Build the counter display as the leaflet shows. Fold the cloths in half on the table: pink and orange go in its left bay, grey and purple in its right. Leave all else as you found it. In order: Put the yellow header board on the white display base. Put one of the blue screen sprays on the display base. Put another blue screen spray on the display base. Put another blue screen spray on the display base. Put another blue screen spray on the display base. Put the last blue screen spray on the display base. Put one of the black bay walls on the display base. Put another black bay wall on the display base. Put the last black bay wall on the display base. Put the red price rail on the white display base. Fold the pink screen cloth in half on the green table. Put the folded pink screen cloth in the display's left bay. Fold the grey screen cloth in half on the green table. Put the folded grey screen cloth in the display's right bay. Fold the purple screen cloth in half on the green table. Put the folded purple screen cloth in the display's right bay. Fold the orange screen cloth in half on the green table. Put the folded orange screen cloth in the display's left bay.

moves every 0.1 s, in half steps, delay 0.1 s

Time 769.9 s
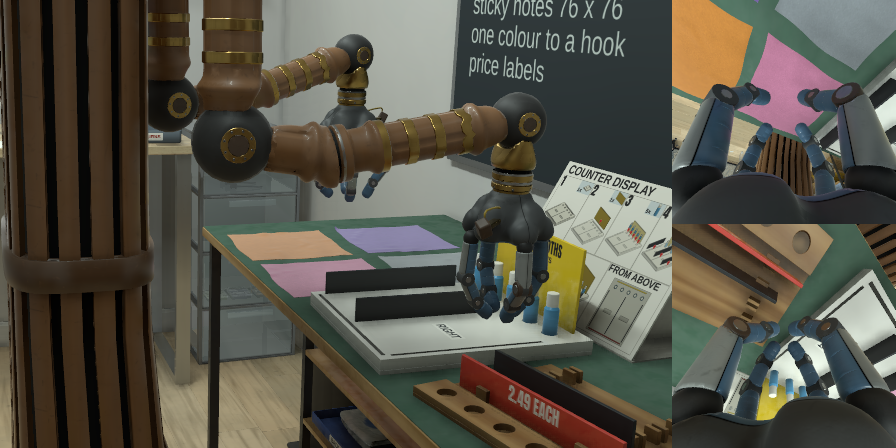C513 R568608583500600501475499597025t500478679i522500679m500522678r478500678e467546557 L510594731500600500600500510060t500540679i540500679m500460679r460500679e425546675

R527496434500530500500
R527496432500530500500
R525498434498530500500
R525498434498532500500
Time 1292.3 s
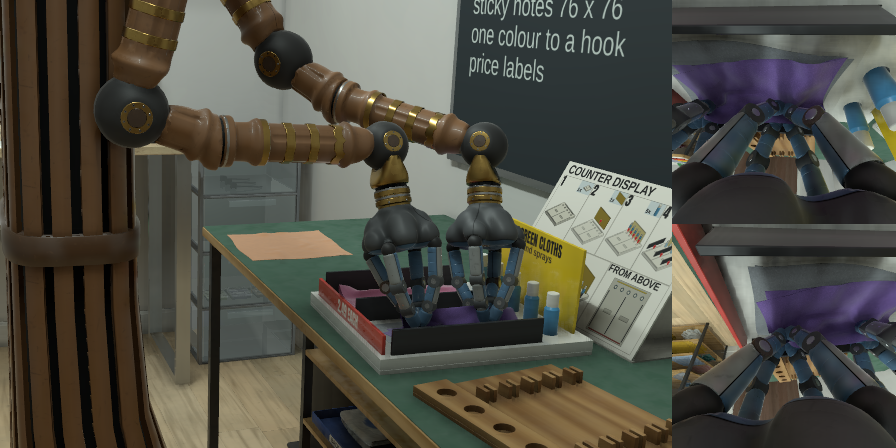C513 R537621608521593469588469463000t500495681i511502683m498513682r487505680e426541593 L568622619503593463545532584000t500509681i512502682m500489682r488495683e476525688

hold
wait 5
L498498502
R496496502 L498496504
R496490506502500500500 L496490506502502502500
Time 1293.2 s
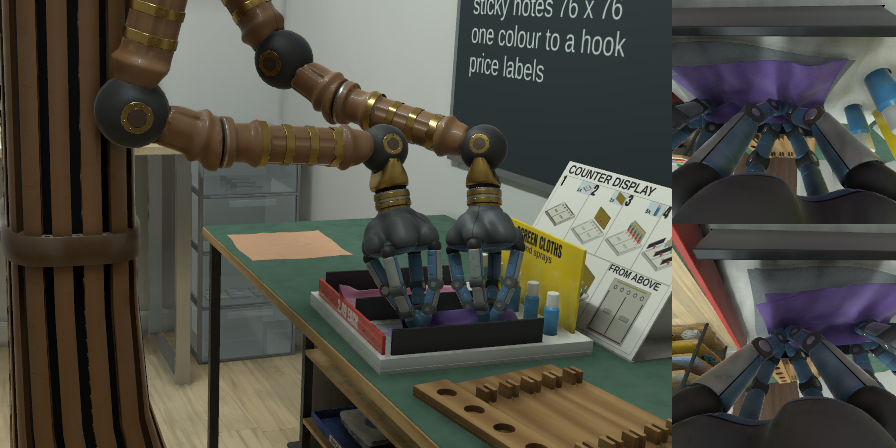C513 R537622608521593470588469463000t500495681i511502683m498513682r487505680e426541593 L568622619503593463545531584000t500509681i512502682m500489682r488495683e476525687

R495486510504500500500 L493486508504502502500
R495482512506502502500 L495480510506500500500
R493478514508502503500 L493478514508500503500
R493474516508502503500 L493474516508502503500
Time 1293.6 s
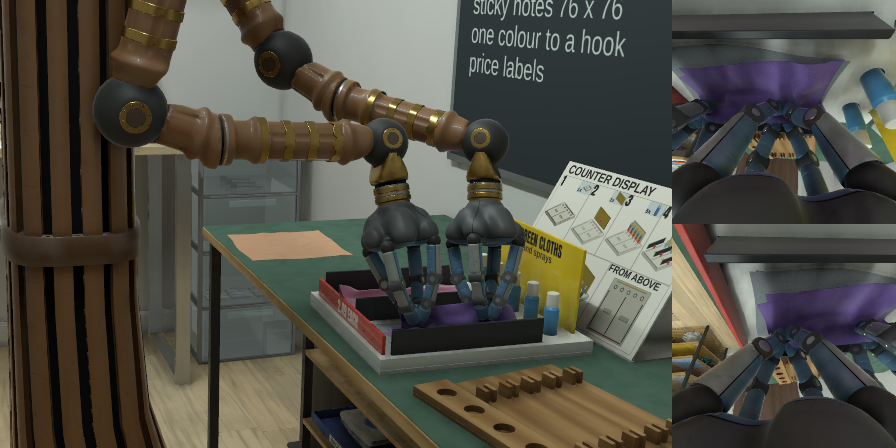C513 R536620610520594472588470462000t500495681i511502683m498513682r487505680e425541593 L568620621502594466545530584000t500509681i512502682m500489682r488495683e475526688

R491472519508502503500 L493470519508502503500
R490468523510502503500 L491468519510502505500
R488466523510502505500 L491466519512502505500
R490464521510502505500 L491464519512502505500e502498494
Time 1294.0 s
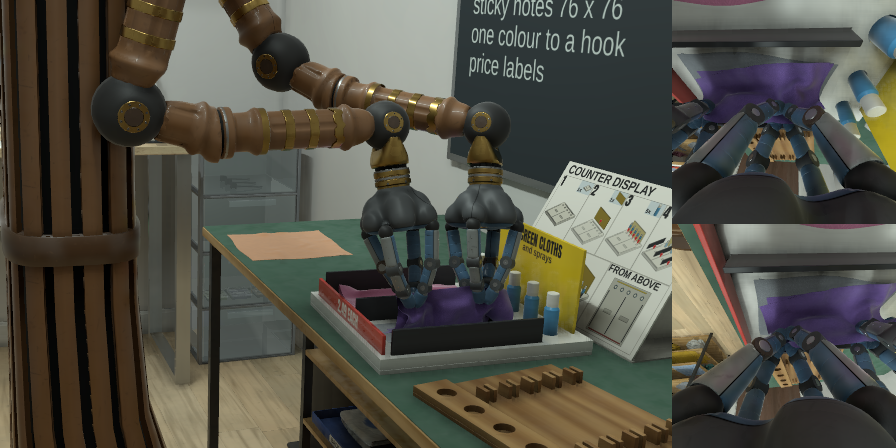C513 R535614614518596479588475459000t500495681i511502683m498513682r487505680e424541593 L567614625499596472546525585000t500509681i512502682m500489682r488495683e475526689

R490464521512502503500 L489466519512502505500
R489466519512500505500 L489466517510502505500
R490466521510500505500 L491466519510502505500
R492466523510502503500 L490466523510502503500
